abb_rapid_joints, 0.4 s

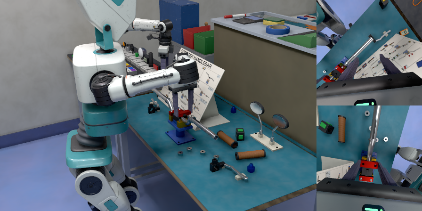R joints 102 12 -101 97 -79 80 -22, 405 8 155, -1 0 -100, -96 -26 0, 65. L joints 124 63 -110 116 -72 97 30, 376 302 248, -4 5 -100, 35 93 3, 81. Torso joints 337. Base. Camera 40 -1574 930, 14 90 -41, 98 -17 -5
T_ROB_R: MoveAbsJ [101.7,11.6,-100.8,96.9,-79.2,80.5,-22.0], vmax, fine, tool0;
T_ROB_R: g_MoveTo 64.8;
T_ROB_L: MoveAbsJ [123.8,63.3,-109.7,116.5,-72.0,97.0,30.4], vmax, fine, tool0;
T_ROB_L: g_MoveTo 81.1;
Set_torso [337.3];
Set_base [0.0,0.0,0.0];

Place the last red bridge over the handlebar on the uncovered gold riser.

T_ROB_R: MoveAbsJ [100.8,11.8,-101.6,97.2,-80.9,79.2,-21.8], vmax, fine, tool0;
T_ROB_R: g_MoveTo 54.9;
T_ROB_L: MoveAbsJ [123.8,63.3,-109.7,116.4,-72.0,97.0,30.4], vmax, fine, tool0;
